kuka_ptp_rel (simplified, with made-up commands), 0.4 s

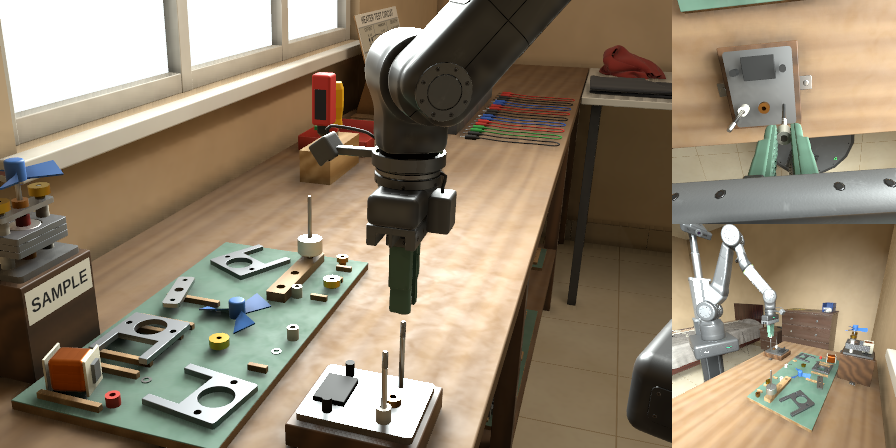R joints -50 32 106 0 42 30, 361 255 140, 0 0 -100, 34 -94 0, 13. Torso joints 491. Base. Camera -18 809 466, 61 -72 -35, -76 -65 0

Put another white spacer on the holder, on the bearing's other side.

PTP_REL {A1 0.05, A2 1.25, A3 0.46, A4 0.00, A5 -1.71, A6 -0.06}
GRIP(0.0)
